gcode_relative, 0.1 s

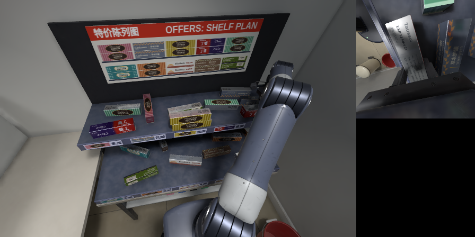R 519 -397 315, -1 1 -100, 100 -1 -1, 43. Base. Head -10 46. Camera 21 138 840, 69 -12 -72, -17 -99 0

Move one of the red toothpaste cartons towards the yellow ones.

G91 G1 X-2.2 Y15.4 Z3.9 A0.0 B0.0 C0.0 S33.1
